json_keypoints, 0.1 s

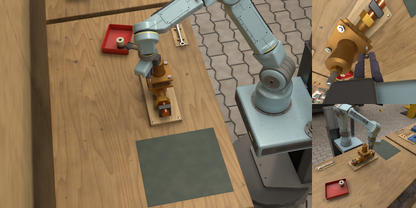R 554 -23 179, -3 -2 -100, 57 82 -3, 12. Base. Camera 693 1209 1480, -8 -64 -77, -98 18 -5
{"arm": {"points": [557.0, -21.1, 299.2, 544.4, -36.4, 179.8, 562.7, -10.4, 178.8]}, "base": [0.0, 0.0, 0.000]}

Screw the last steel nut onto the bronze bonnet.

{"arm": {"points": [556.7, -20.8, 295.8, 547.1, -32.5, 176.2, 559.9, -14.1, 175.5]}, "base": [0.0, 0.1, 0.000]}
